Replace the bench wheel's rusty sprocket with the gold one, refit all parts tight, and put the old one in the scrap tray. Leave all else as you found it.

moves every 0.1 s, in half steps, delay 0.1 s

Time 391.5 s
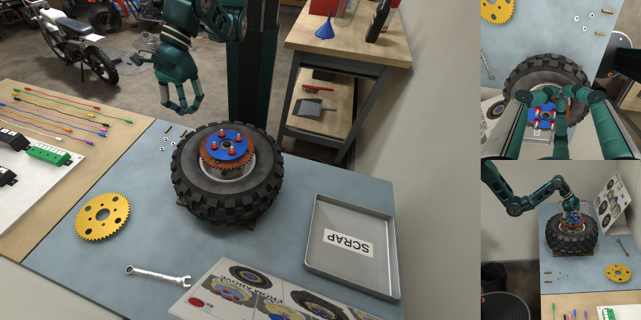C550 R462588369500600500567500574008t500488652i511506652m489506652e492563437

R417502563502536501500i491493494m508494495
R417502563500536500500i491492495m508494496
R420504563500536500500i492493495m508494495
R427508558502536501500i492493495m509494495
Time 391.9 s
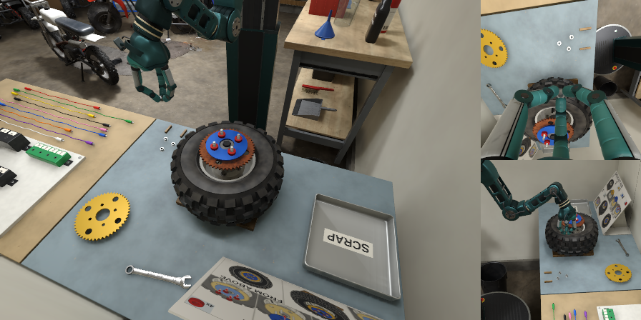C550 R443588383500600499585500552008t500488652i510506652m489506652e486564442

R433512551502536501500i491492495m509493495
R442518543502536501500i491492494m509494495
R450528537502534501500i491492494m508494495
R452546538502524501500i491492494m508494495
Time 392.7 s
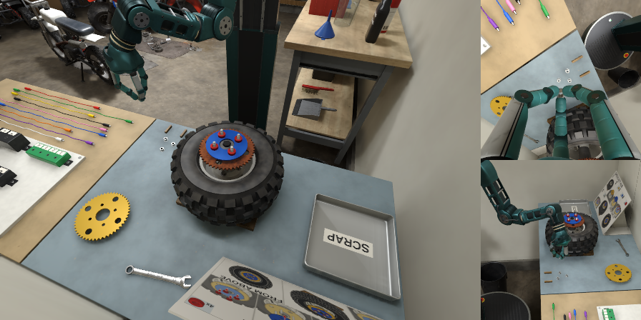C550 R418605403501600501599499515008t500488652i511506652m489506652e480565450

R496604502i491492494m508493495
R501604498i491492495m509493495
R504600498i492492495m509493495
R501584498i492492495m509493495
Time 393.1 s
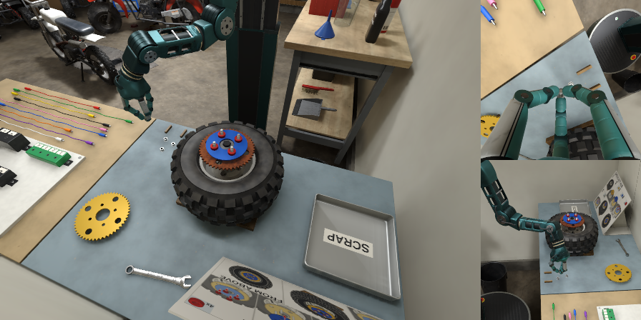C550 R416628404501600500599499514008t500488652i510506652m489506652e481566452

R500566497t500509496i491492494m508493495
R501550498i491492494m508493495
R503538500i491492494m508493495
R501528498i492492494m508493495
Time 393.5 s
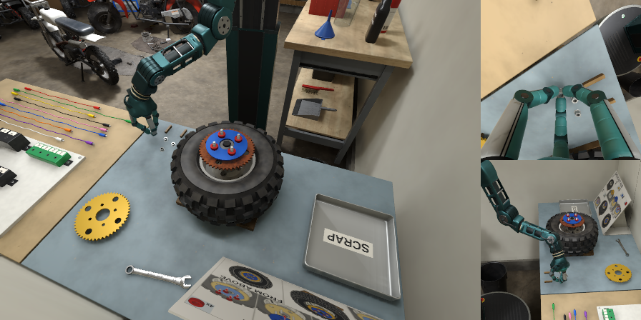C550 R417643404500600500599500514008t500488652i510506652m489506652e479564450

R501522498i492492494m508493495
R500516500i492492494m508493495
Ri492492494m508493495
R498502499i492492495m508493495
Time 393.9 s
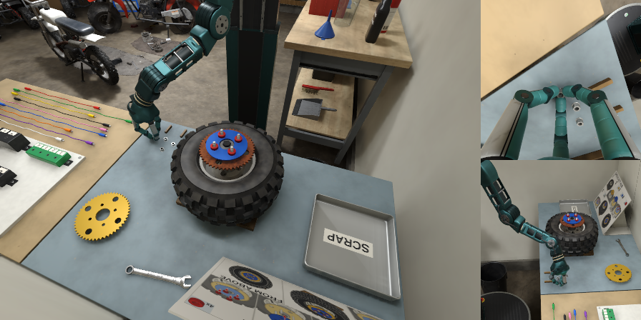C550 R417649404500600500599500514008t500488652i510506652m489506652e478563448

Ri492492495m508493495
R500500500i492492495m508493495
Ri492492495m508493495
Rt500507496i494494496m506495496
Rt500502499i498498499m502498499
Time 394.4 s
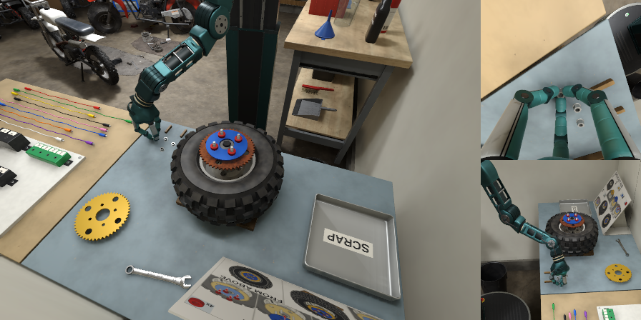C550 R417649404500600500599500514008t500488652i511506652m489506652e477563448

R500502500t500499500i501500500m499500500
R500500500t500499500i501501500m499501500
R500496500t500498500i501501500m499501500
R500486500t500497500i502501500m498501500
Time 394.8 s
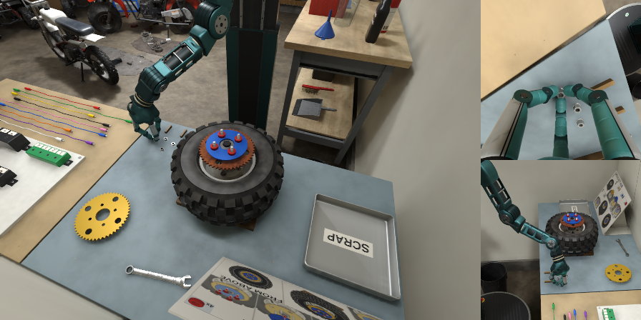C550 R417649404500600500599500514012t500486652i512507652m487507652e477563448

R500470500t500494500i505503500m495503500
R502452501t500489500i510506500m490506500
R502438501t500485500i514508500m487508500
R500420500t500483500i516509500m485509500
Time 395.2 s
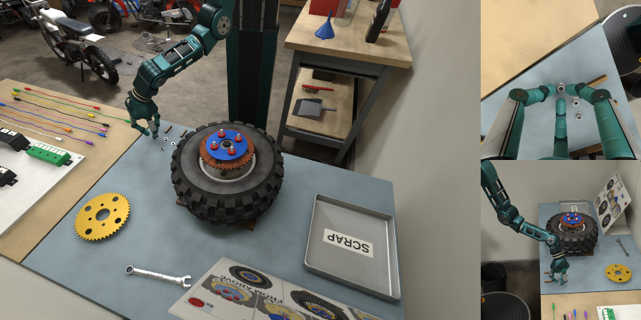C550 R417643404500600500599500514024t500479652i517510652m482510652e480565450

R500406500t500483500i516509500m484509500
R498400499t500483500i516509500m484509500
R501400498t500483500i516509500m484509500
R507398498t500482500i517510500m484510500
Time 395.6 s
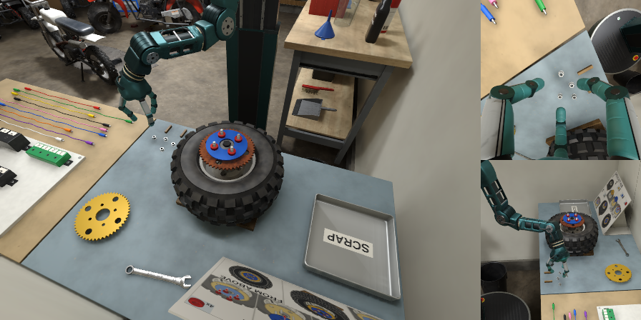C550 R417623404499600499599501514067t500458653i536521652m464521652e482566452

R515400497t500482500i517510500m483510500
R529406493t500482500i516509500m484509500
R546414489501498498500t500487500i511506500m489507500
R563432485501486498500
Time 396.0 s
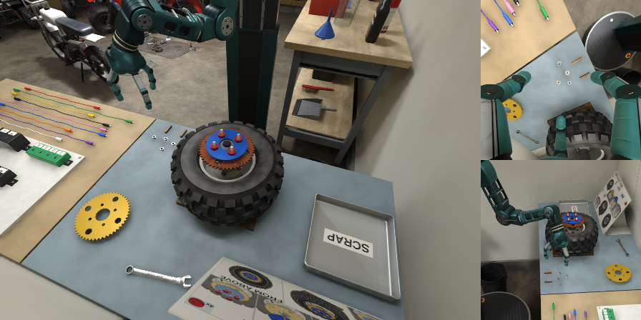C550 R420601403499600499599501514114t500434653i556533653m444533653e482565451

R572450483501474498500
R584468482501468498500
R593480480501468498500
R598492478501470498500
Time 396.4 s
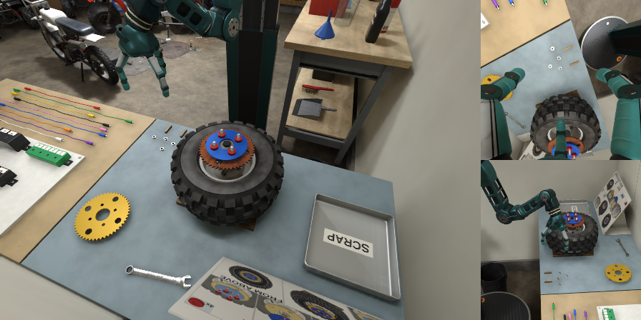C550 R436589400499600500595501531127t500427653i562536653m438536653e487567450

R599500476501472498500
R600502478500474497500
R599502479498474499500
R599502479498474499500
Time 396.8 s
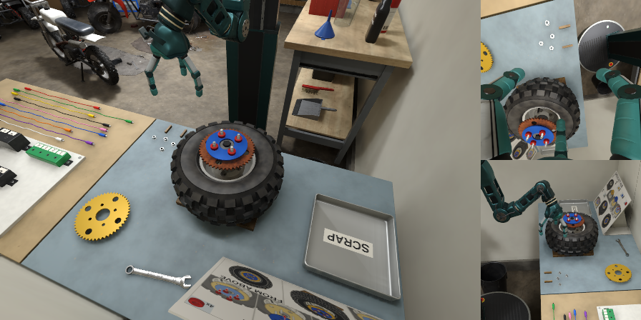C550 R458588395499600500586500551127t500427653i562536653m438536653e495569453

R600502478500474497500
R600502478501474498500
R598502478501474498500
R589502479500476497500
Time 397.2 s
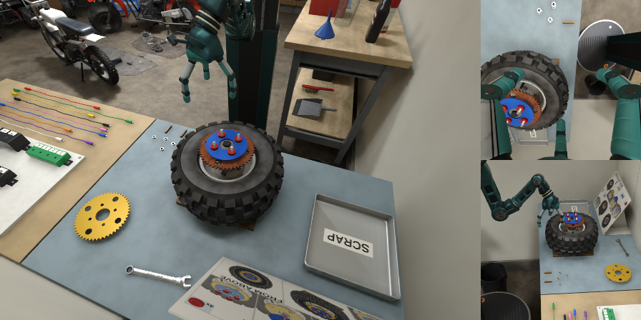C550 R480588391499600500574501567127t500427653i562536653m438536653e501569455

R577502481500478497500
R554500489498484499500
R532500493498492499500
R515500497
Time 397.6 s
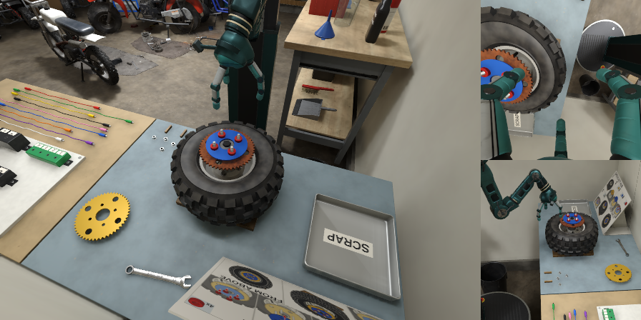C550 R497589387499600500563500578127t500427653i562536653m438536653e505569454

R507500498501498498500
hold
hold
hold
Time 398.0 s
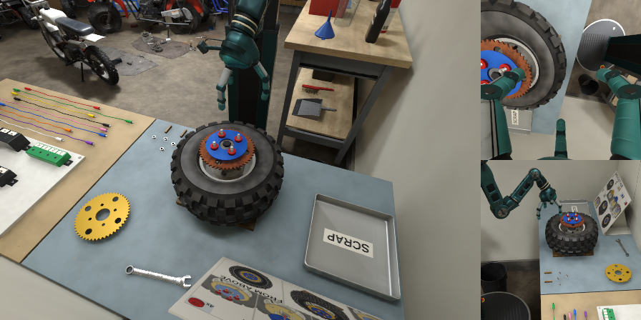C550 R499589386500600500561500579127t500427653i562536653m438536653e505569454

B504500500
B515500500
B531500500
B544500500
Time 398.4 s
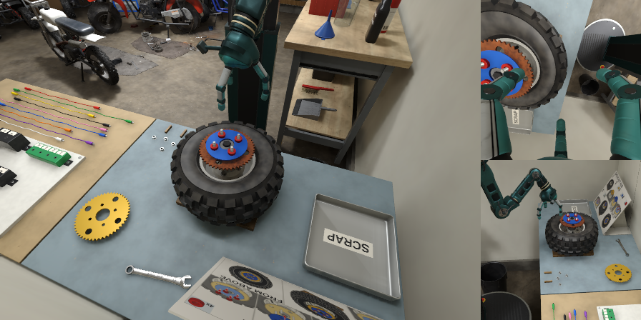C550 R499588385500600500561500579127t500427653i562536653m438536653e505569451

B552500500
B553500500
R500502497500500500500 B548500500
B538500500
